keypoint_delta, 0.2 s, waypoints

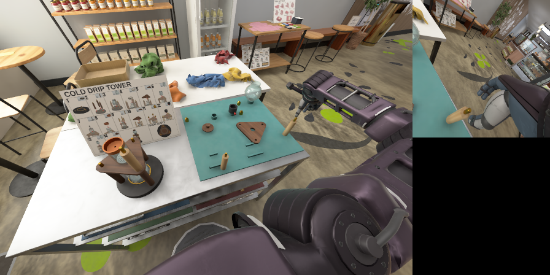R 420 412 471, 0 100 0, 79 0 61, 40, tips 12 13 104, 20 66 105, 6 66 105, -8 34 56, -18 32 50. Base. Head -28 52. Camera 1396, 0 78 62, 100 0 0

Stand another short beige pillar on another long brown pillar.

R499504500497499495503499503t500500500i500500500m500500500r500500500l500500500 B500500500
